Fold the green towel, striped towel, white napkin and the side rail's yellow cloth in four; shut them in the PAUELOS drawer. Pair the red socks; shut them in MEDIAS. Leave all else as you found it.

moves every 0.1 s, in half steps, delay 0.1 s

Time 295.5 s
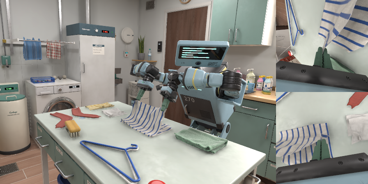C511 R502577564458584465436500577001e499537655 L538582517464579451562560551002e622534501

R519530515 L516524512498500504500
R519530515 L516526514498502504500
R517530515 L515526511498502504500
R517530515 L515526511
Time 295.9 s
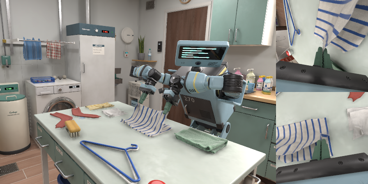C511 R506583567457583464436500577001e498539657 L541586519462578451561561550002e622536500

R517532515499500502500 L515524511498500504500
R517532515 L515524511
R516532512 L515526511498502504500
R516532512499500502500 L513526510498502504500
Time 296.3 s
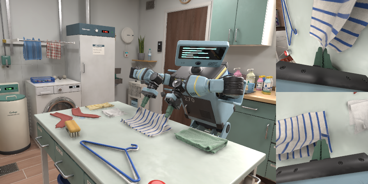C511 R510589571457583464436500577001e497543658 L544592522460577450560563550002e623539499

R516532514 L513526510498502504500
R516532514 L513524510498502504500
R516532514499500502500 L513524510498502504500
R516534514 L513524510498502504500
